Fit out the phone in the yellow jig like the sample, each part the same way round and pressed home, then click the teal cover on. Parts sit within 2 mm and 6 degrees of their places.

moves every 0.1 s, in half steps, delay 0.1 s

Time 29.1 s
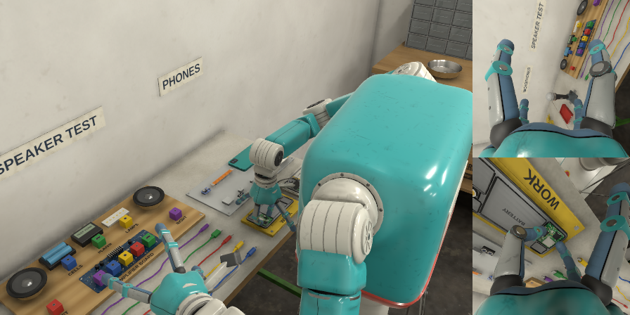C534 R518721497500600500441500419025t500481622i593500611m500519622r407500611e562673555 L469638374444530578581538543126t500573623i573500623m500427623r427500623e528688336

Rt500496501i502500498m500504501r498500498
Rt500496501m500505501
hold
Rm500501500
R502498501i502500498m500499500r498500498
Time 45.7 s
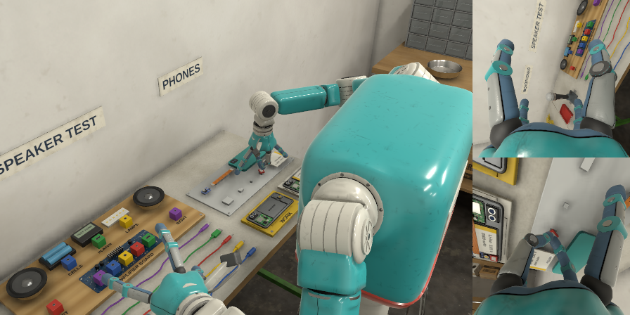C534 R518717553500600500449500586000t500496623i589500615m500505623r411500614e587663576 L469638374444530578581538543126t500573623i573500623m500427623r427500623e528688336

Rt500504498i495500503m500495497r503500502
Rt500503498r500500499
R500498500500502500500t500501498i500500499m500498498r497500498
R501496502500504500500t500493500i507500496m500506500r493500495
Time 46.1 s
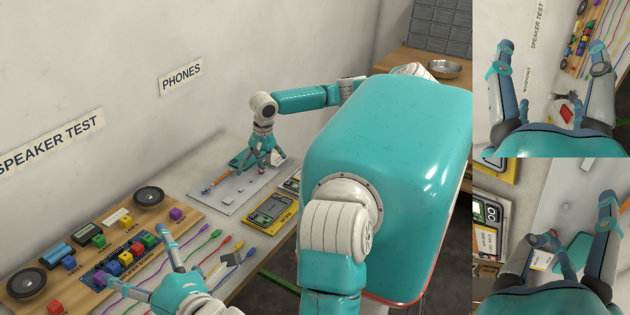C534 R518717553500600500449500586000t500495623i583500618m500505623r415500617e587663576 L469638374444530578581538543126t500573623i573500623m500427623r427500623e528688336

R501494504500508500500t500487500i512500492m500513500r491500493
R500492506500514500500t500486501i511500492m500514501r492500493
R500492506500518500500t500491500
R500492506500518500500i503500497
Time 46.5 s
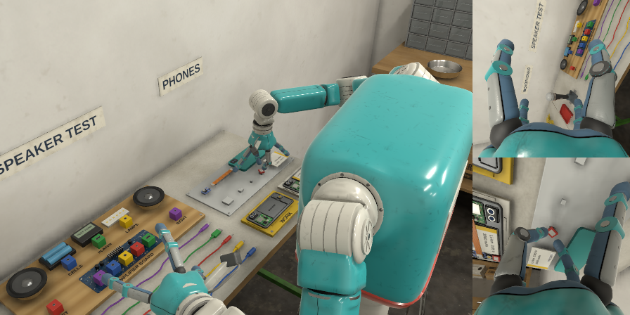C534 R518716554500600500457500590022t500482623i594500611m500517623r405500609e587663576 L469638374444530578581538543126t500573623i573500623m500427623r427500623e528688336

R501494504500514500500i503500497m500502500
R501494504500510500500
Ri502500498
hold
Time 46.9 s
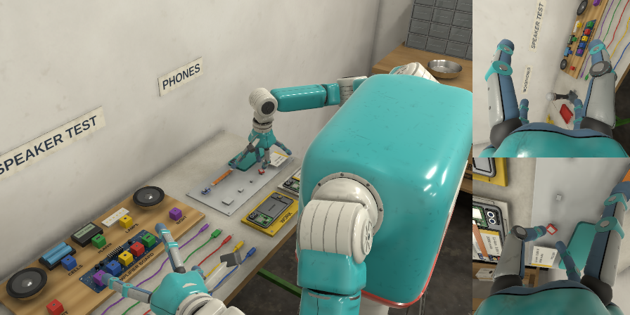C534 R518715555500600500464500593025t500481623i594500611m500519623r404500608e587663576 L469638374444530578581538543126t500573623i573500623m500427623r427500623e528688336

hold
R502508501
R501520502i502500498
R501524502
R502518501
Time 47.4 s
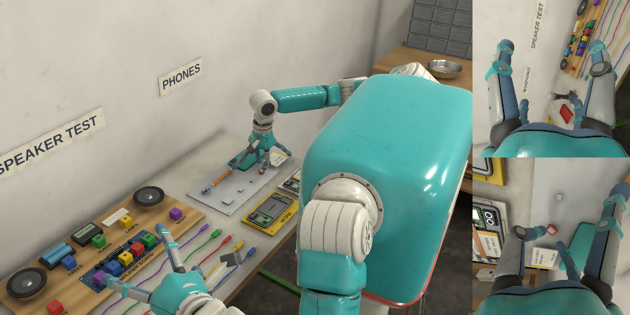C534 R518718555500600500464500593025t500481623i593500611m500519623r404500608e588664576 L469638374444530578581538543126t500573623i573500623m500427623r427500623e528688336

R502512501i502500498
R500508500
Ri504500496
hold
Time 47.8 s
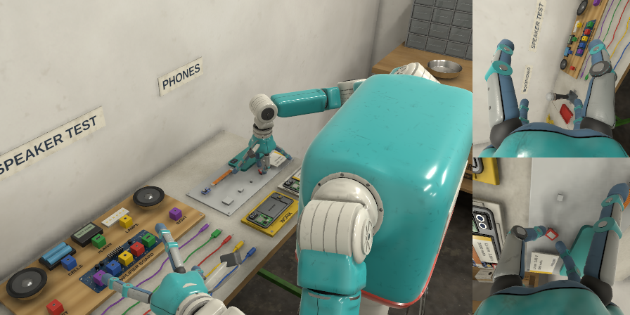C534 R518721556500600500464500593025t500481623i591500613m500519623r404500608e588666575 L469638374444530578581538543126t500573623i573500623m500427623r427500623e528688336

Rt500504500m500496500
Rm500495500
Rt500505500m500495500
Rt500505500m500495500
Rt500504500m500495500
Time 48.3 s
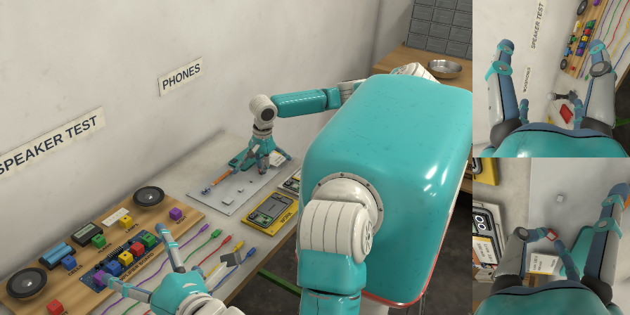C534 R518721556500600500464500593017t500485623i592500612m500515623r404500608e588666575 L469638374444530578581538543126t500573623i573500623m500427623r427500623e528688336

Rt500505500m500495500
Rt500505500m500499500
Rt500505500
Rt500502500m500499499
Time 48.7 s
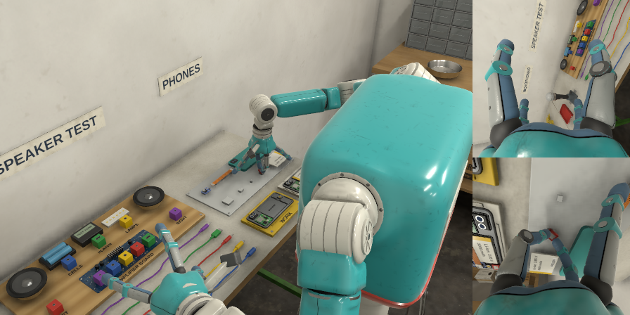C534 R518721556500600500464500593007t500491623i592500612m500511624r404500608e588666575 L469638374444530578581538543126t500573623i573500623m500427623r427500623e528688336

Rt500502498i503500497m500493497r501500501
Rt500504497i501500500m500489495r503500502
Ri498500502r504500504
Ri497500502r505500504
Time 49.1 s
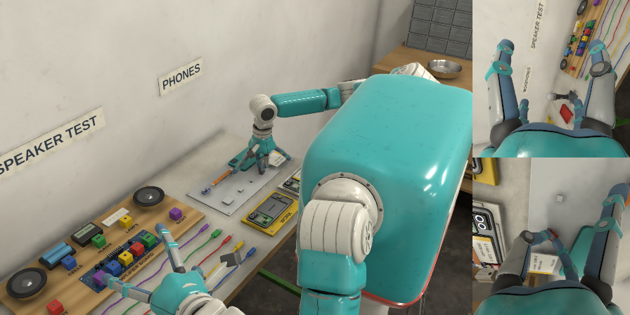C534 R518721556500600500464500593007t500491623i592500612m500511623r405500609e588666575 L469638374444530578581538543126t500573623i573500623m500427623r427500623e528688336

Ri496500503r505500504
Ri496500503r505500504
R502498499i495500503r505500504
R502492499r506500504
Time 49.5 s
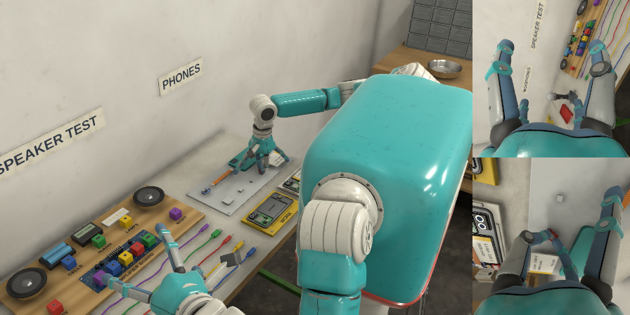C534 R518721556500600500464500593007t500491623i588500615m500511623r410500614e588666575 L469638374444530578581538543126t500573623i573500623m500427623r427500623e528688336

R501484498
R502480494500492500500i496500502r506500503
R503480488500482500500i496500502r505500503
R506484479500464500500i495500502
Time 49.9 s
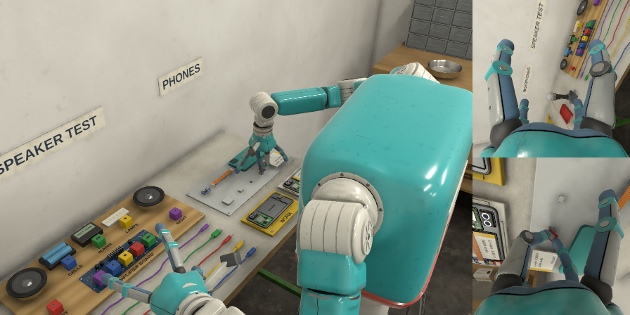C534 R519718555500600500460500592007t500491623i583500618m500511623r417500618e588665576 L469638374444530578581538543126t500573623i573500623m500427623r427500623e528688336

R508486471500446500500
R513488462500424500500i498500501r502500501
R514490456501408498500
R516494450501398498500
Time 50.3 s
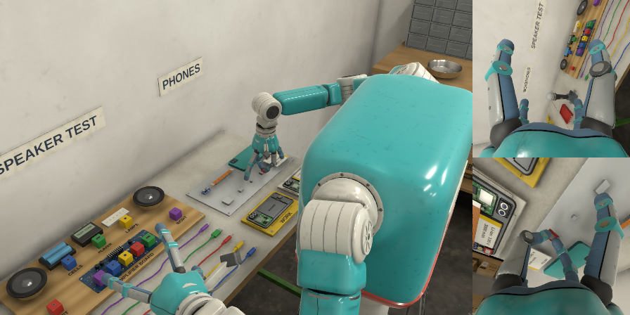C534 R521716548500600500424500564007t500491623i579500620m500511623r420500620e587663577 L469638374444530578581538543126t500573623i573500623m500427623r427500623e528688336

R515496448501394498500
R515498446501392498500
R515498446500394500500e481482503
R517500449500396500500
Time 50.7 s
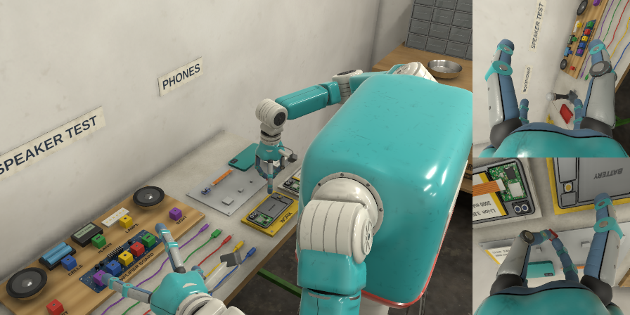C534 R524716535500600500402500482007t500491623i579500620m500511623r421500620e583659578 L469638374444530578581538543126t500573623i573500623m500427623r427500623e528688336

R515502454501402498500
R511506460501416498500
R510508465501432498500
R507508475500454500500
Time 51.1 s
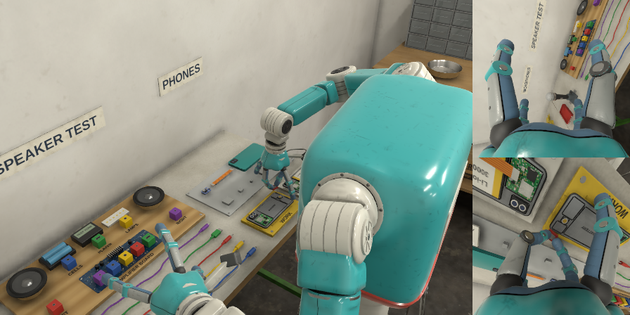C534 R527717527500600500431500428007t500491623i579500620m500511623r421500620e579657577 L469638374444530578581538543126t500573623i573500623m500427623r427500623e528688335

R506508485500472500500
R504506493
hold
R500498500500500500500
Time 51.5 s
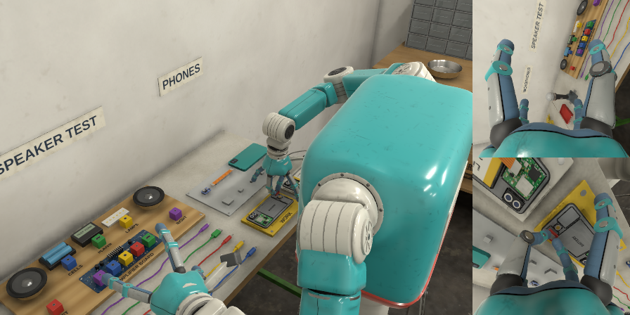C534 R528718525500600500441500419007t500491623i579500620m500511623r421500620e578658576 L469638374444530578581538543126t500573623i573500623m500427623r427500623e528688335

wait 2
R501502498
R499504498500498500500
R499506498
R500506500
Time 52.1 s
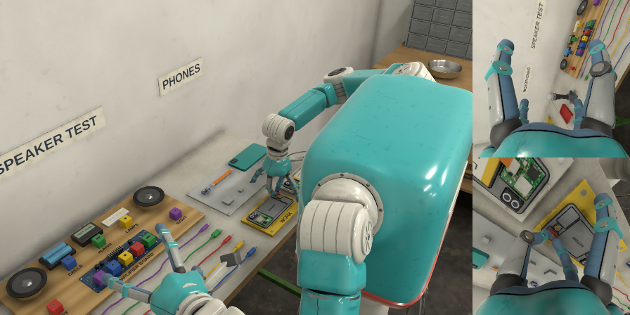C534 R527719524500600500442500419007t500491623i579500620m500511623r421500620e578658576 L469638374444530578581538543126t500573623i573500623m500427623r427500623e528688335

R502508501
R502508501
R502510501
R502514501
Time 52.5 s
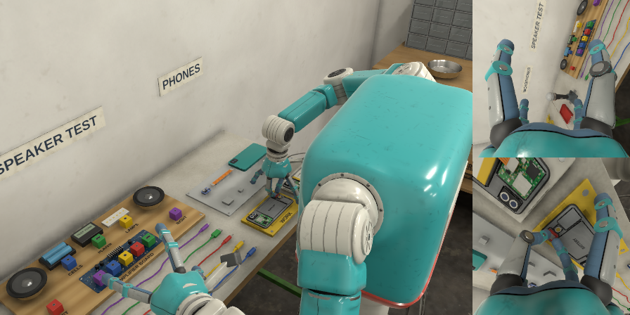C534 R527720524500600500442500419007t500490623i579500620m500510623r421500620e578659576 L469638374444530578581538543126t500573623i573500623m500427623r427500623e528688335

R502516501
R504520501
hold
R503518503
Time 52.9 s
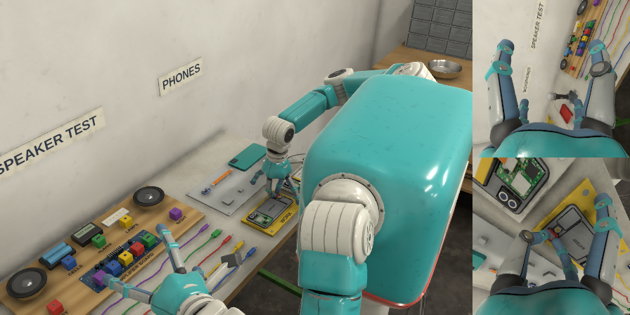C534 R527721524499600500442500419007t500490623i579500620m500510623r421500620e578659576 L469638374444530578581538544126t500573623i573500623m500427623r427500623e528688336

R501508502
R502498501
R502496501t500503498i505500498m500494497r496500498
Rt500499499i510500494m500499499r490500494
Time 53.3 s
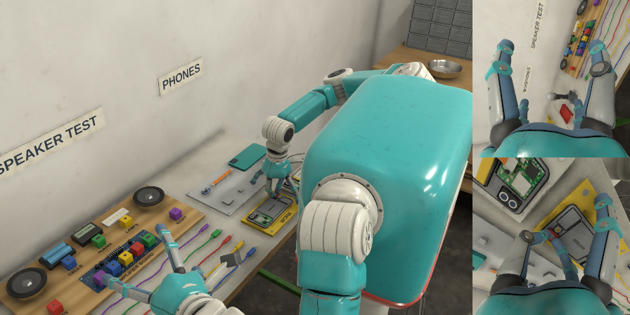C534 R527721524500600500442500419007t500490623i579500620m500510623r421500620e578659576 L469638374444530578581538543126t500573623i573500623m500427623r427500623e528688335

Rt500497500i514500491m500503500r485500490
Rt500496500m500504500r487500491
Ri509500493
Rt500499500r496500496
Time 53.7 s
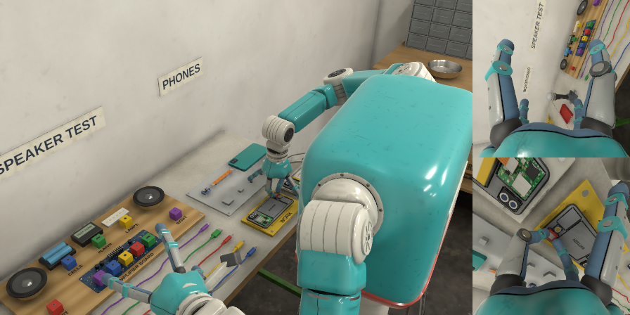C534 R527720524500600500442500419013t500486623i593500611m500513623r405500610e578659576 L469638374444530578581538543126t500573623i573500623m500427623r427500623e528688335

hold
hold
R500488500
R498480499t500495500m500505500r498500498
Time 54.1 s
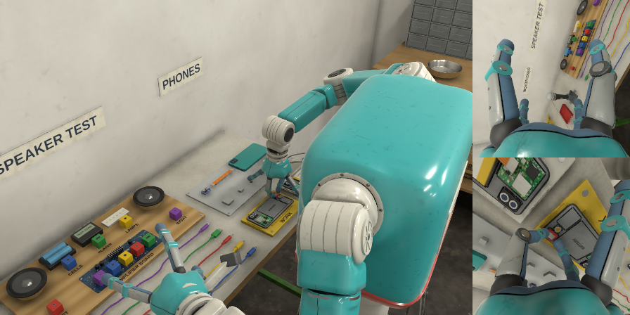C534 R527720524500600500442500419014t500487623i596500609m500514623r407500611e578659576 L469638374444530578581538543126t500573623i573500623m500427623r427500623e528688335

R489476501500494500500r498500498
R476476504500484500500t500495500r498500498
R457478506500468500500r498500498
R440482508500454500500r498500498
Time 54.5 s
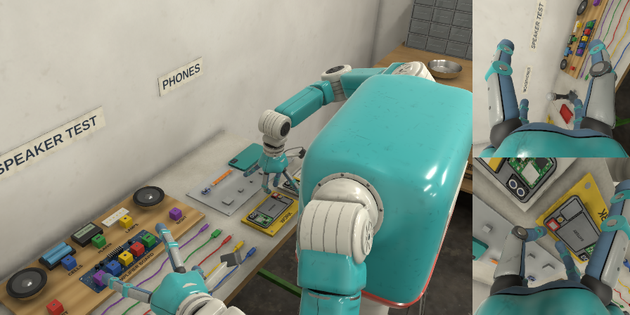C534 R524716525500600500449500414023t500482623i596500609m500518623r408500612e576656576 L469638374444530578581538543126t500573623i573500623m500427623r427500623e528688335

R422486511500436500500r498500498
R411488514500418500500
R404490515500406500500
R403492514502398501500
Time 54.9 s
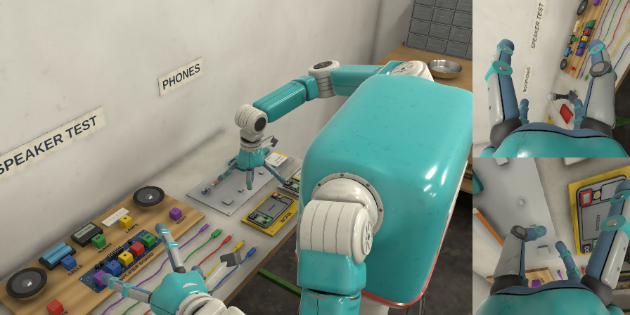C534 R504714528500600499507499400024t500481623i596500609m500519623r410500614e562649571 L469638374444530577581538544126t500573623i573500623m500427623r427500623e528688335

R403496514502402501500
R409500514502412501500
R417502514502426501500
R430504512502440501500
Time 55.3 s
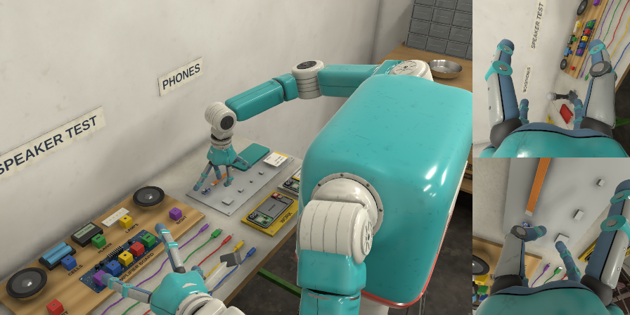C534 R486714530501600500561499421024t500481623i596500609m500519623r410500614e552647563 L469638374444530577581538544126t500573623i573500623m500427623r427500623e528688335

R450508509501460502500
R469510506499476502500
R486506504500488500500
hold
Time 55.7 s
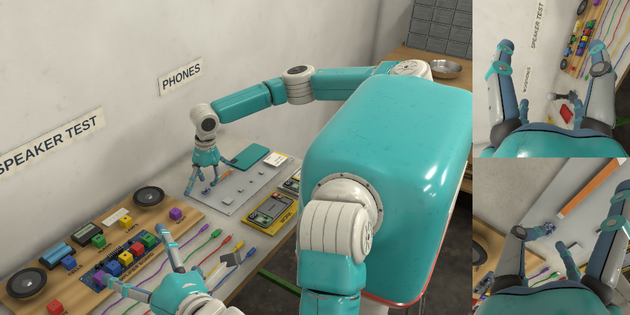C534 R476716532500600500580499440024t500481623i596500609m500519623r410500614e544646555 L469638374444530578581538544126t500573623i573500623m500427623r427500623e528688335

hold
hold
R502510499
R503522497
R501522496500502500500
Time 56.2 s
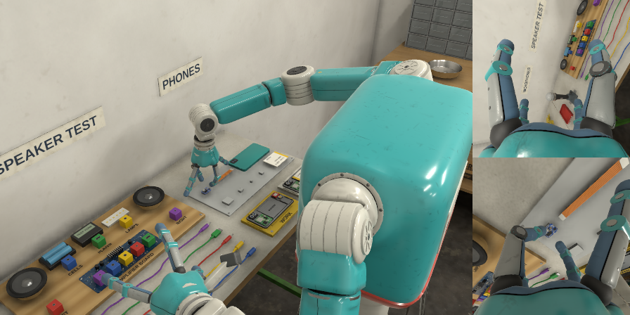C534 R476717532500600500580500441024t500481623i596500609m500519623r410500614e544647554 L469638374444530578581538543126t500573623i573500623m500427623r427500623e528688335

R500516500
R502512501
R502508501
hold
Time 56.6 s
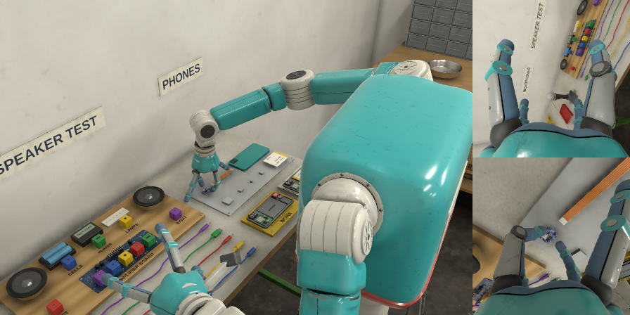C534 R476722532500600500580499440024t500481623i596500609m500519623r410500614e544649553 L469638374444530578581538543126t500573623i573500623m500427623r427500623e528688335

hold
R501498498t500504500m500496500r494500495
hold
Rt500504500m500495500r494500495
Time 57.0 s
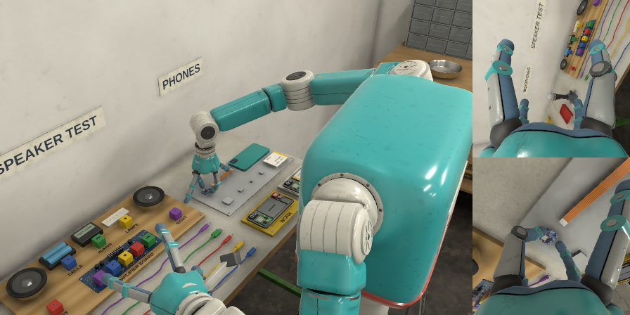C534 R476722532500600500580500440020t500484623i596500609m500517623r407500612e544650552 L469638374444530578581538543126t500573623i573500623m500427623r427500623e528688335

Rt500504500m500495500
Rt500504500m500495500
Rt500504500m500497500
Rt500502499i499500501m500495498
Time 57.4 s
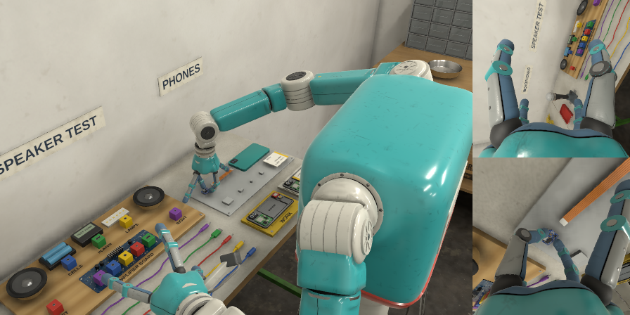C534 R476722532500600500580500440013t500487624i596500609m500514624r404500609e544650552 L469638374444530578581538543126t500573623i573500623m500427623r427500623e528688335

Rt500505497i495500504m500491495r503500503
Rr506500505
Rt500506498i495500504m500492496r507500505
Ri495500504r506500504
Ri495500504r505500504
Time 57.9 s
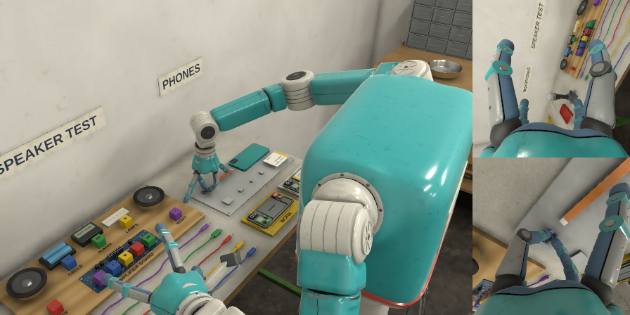C534 R476722532500600500580500440007t500489622i592500612m500510622r409500613e544650552 L469638374444530578581538543126t500573623i573500623m500427623r427500623e528688335

Rt500504498i494500504r506500504
R502498501i494500504
R502492501
R502484499i496500503r503500502
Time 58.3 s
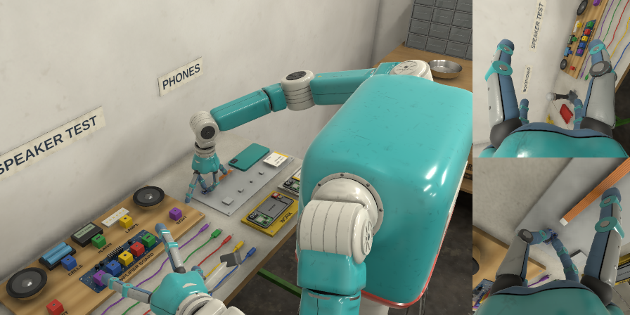C534 R476722532500600500580500440007t500489623i585500617m500510622r415500617e544650553 L469638374444530578581538543126t500573623i573500623m500427623r427500623e528688335

R512478495500506500500r504500502
R529480492500516500500e517488528
R553484488500532500500i501500499r502500501
R573486483499548502500i503500498r501500501
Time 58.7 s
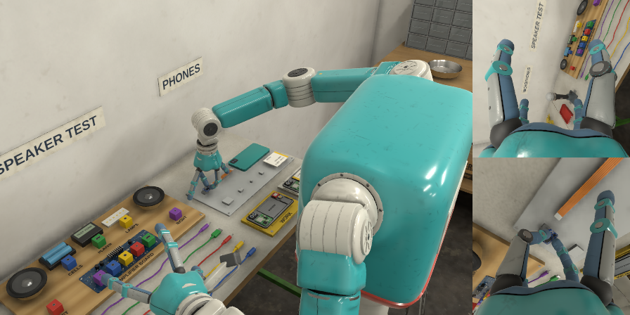C534 R481718531500600500575500433007t500489623i582500619m500510622r420500620e548647558 L469638374444530578581538543126t500573623i573500623m500427623r427500623e528688336

R591490478498564499500
R603492475498580499500i500500499
R614496472498594499500i499500500r500500499
R618498471498602499500
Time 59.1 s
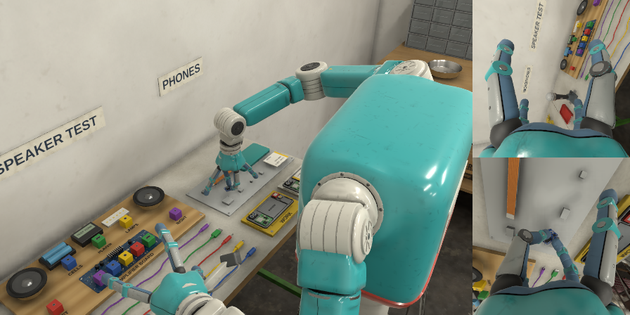C534 R497717527500600500541500409007t500489623i584500618m500510622r420500620e557649567 L469638374445530578581538543126t500573623i573500623m500427623r427500623e528688336

R614500472498598499500i496500502r499500499
R608502472500590500500r500500501
R596506475500574500500
R583506480498558499500
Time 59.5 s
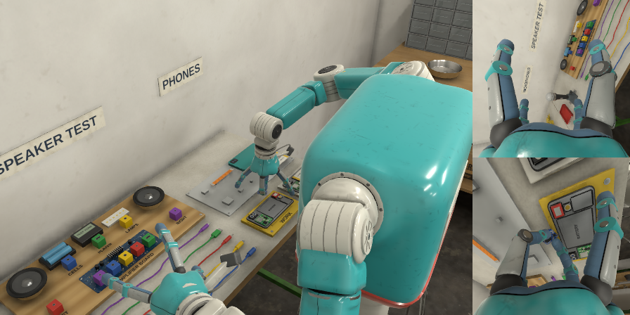C534 R522717521500600500471500404007t500489623i581500619m500510622r420500620e572656574 L469638374445530578581538543126t500573623i573500623m500427623r427500623e528688336

R560508486498540499500r498500499
R538510492501524498500r496500497
R518506495
hold
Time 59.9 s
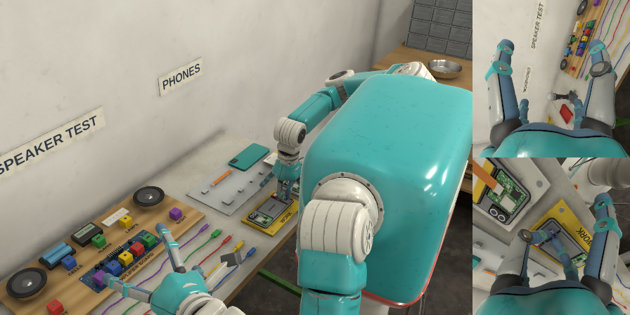C534 R535718518500600500442500418007t500489623i579500620m500510622r419500620e580661575 L469638374444530578581538543126t500573623i573500623m500427623r427500623e528688336

Rr501500500
R500498500r503500502
R500500500
R500502500500502500500
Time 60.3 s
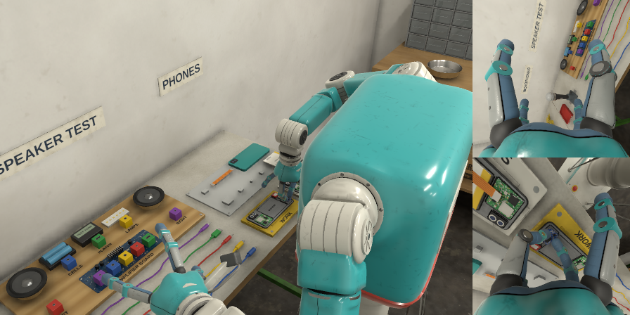C534 R536719518500600500442500419007t500489623i579500620m500510622r419500619e580661575 L469638374444530578581538543126t500573623i573500623m500427623r427500623e528688336

R498506499500504500500
R498506499
R500506500
R502508501
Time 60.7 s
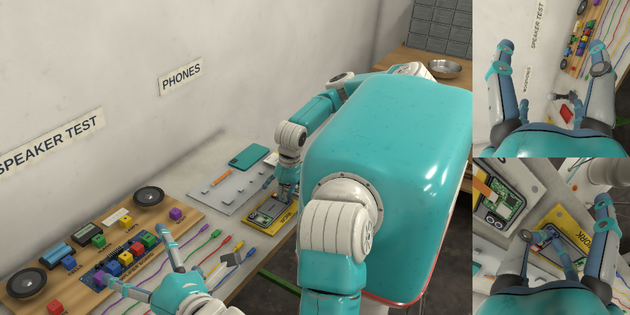C534 R535720518500600500440500420007t500489623i579500620m500510622r420500620e580662575 L469638374444530578581538543126t500573623i573500623m500427623r427500623e528688336

R502508499
R502514499
R502518501
R504520501
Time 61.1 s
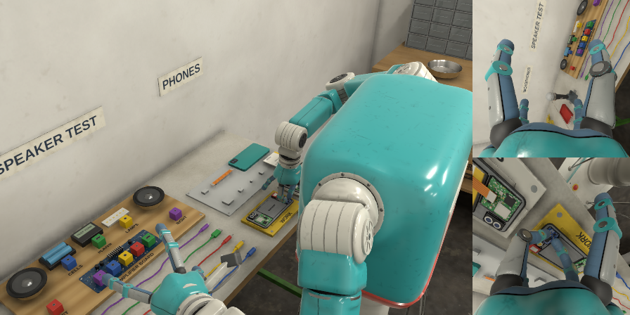C534 R535721518500600501440500420007t500489622i579500620m500510622r420500620e580662575 L469638374444530578581538544126t500573623i573500623m500427623r427500623e528688336

R504524501
hold
R502522501
R502510501
R502500501r499500499
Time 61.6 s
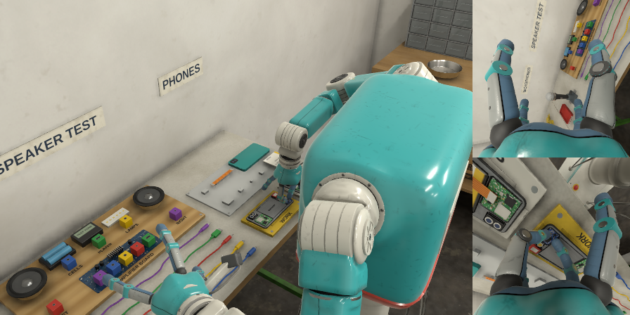C534 R535721518500600501440501420008t500489622i579500620m500510621r420500620e580662575 L469638374444530578581538544126t500573623i573500623m500427623r427500623e528688336

R501498498t500502499i504500498m500496498r495500497
R501498498t500499500i512500493m500501500r489500492
Rt500496501i514500491m500504501r486500490
Rt500496501i511500492m500505501
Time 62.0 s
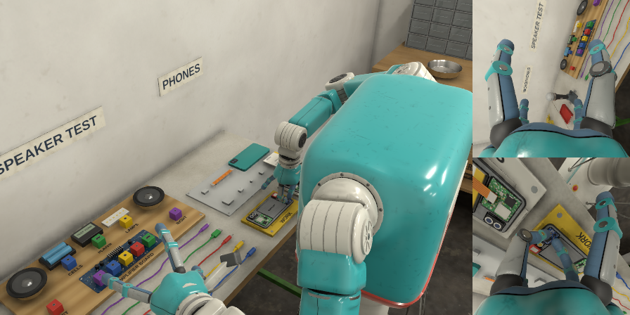C534 R535721518500600500440501420008t500489622i586500616m500510622r414500616e580662575 L469638374444530578581538543126t500573623i573500623m500427623r427500623e528688336

Rt500496501r492500494
Rt500496501i503500497m500503501
R502498501t500496502i505500496
R502490501t500498501
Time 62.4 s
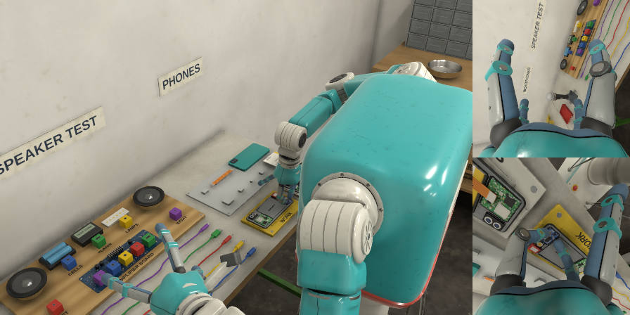C534 R535721518500600500440500420015t500485623i591500613m500514623r404500609e580662575 L469638374444530578581538543126t500573623i573500623m500427623r427500623e528688336

R501480502t500495500m500505500
R499476512500494500500t500488499m500513500
R497476524500484500500t500481499m500521500
R496476545500468500500t500484500
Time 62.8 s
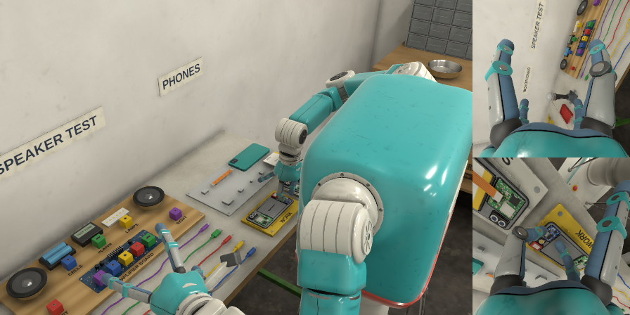C534 R536718519500600500442501419026t500479623i595500610m500519623r403500608e580660576 L469638374444530578581538543126t500573623i573500623m500427623r427500623e528688336

R494480565500452500500t500490500
R493484583500434500500
R494488594500420500500
R493490598500410500500e537434525
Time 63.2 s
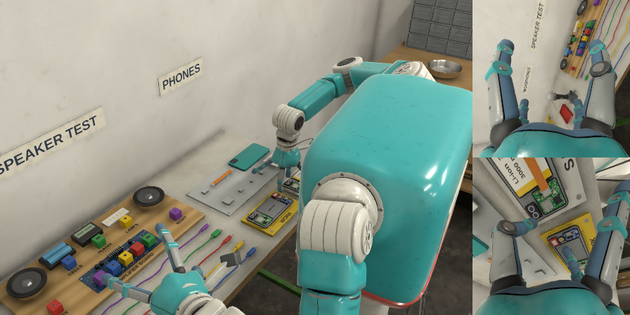C534 R534714532500600500472500404059t500464623i596500609m500536623r403500608e586650582 L469638374444530578581538543126t500573623i573500623m500427623r427500623e528688336

R493492598500404500500e532438519
R491494597502406501500e530456513
R493498600502408501500e526466510
R495502590502422501500
